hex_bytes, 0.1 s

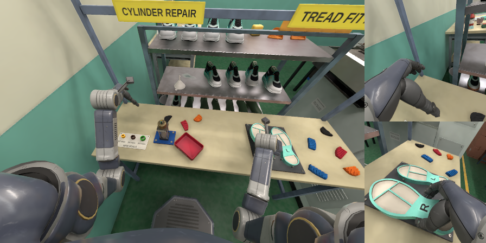R 454 613 313, 4 92 39, 99 0 -11, 50, tips 15 12 124, 24 78 125, 7 76 125, -10 42 56, -22 41 51. L -268 425 497, 24 86 45, 62 22 -76, 96, tips 15 12 123, 21 -106 124, 4 -106 125, -13 -107 122, -28 -104 102. Base. Camera 1506, 0 79 61, 100 0 0

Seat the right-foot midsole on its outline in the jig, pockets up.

7DC83284E80580F819A2E800800800800800800800800800800800800800800800804802801800800800000800800800800800800800800800800800800800800800800800800
